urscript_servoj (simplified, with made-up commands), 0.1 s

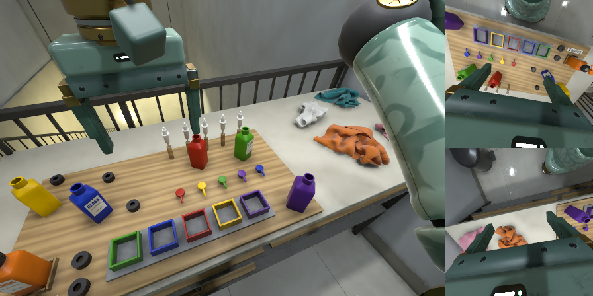R joints 122 11 67 109 21 125 11, 237 -571 280, 0 0 -100, 0 100 0, 110. L joints 142 11 -96 93 164 -110 116, 413 -10 318, 0 0 -100, 0 100 0, 110. Torso joints 235. Base. Head -21 43. Camera 190 -31 475, 69 -26 -68, -35 -94 0
right: servoj([2.1356, 0.1855, 1.1761, 1.8969, 0.3695, 2.1836, 0.1840])
right: rq_move(0)
left: servoj([2.4755, 0.1889, -1.6759, 1.6271, 2.8616, -1.9150, 2.0211])
left: rq_move(0)
set_torso([0.235])
set_base([0.000, 0.000, 0.0000])
set_head([-0.3604, 0.7424])

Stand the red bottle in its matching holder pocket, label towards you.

right: servoj([2.1375, 0.1822, 1.1734, 1.9022, 0.3679, 2.1822, 0.1819])
left: servoj([2.4763, 0.1941, -1.6748, 1.6333, 2.8608, -1.9133, 2.0217])
set_base([0.008, -0.027, 0.0158])
